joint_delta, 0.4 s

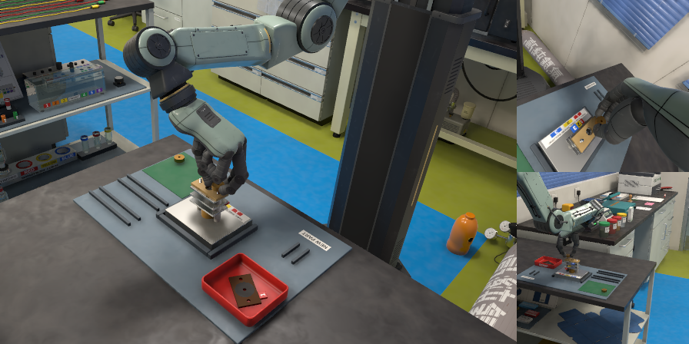R joints 7 29 67 34 -112 -111, 579 34 122, -1 0 -100, -38 92 0, 15, tips 20 38 148, 31 71 150, 8 73 149, -14 52 67. Torso joints 762. Base. Camera 1066 584 641, -61 -57 -56, -71 70 8

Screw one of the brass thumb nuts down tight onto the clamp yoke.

R501500492498507495485t501511497i499495499m500495498r500500500 B500500500
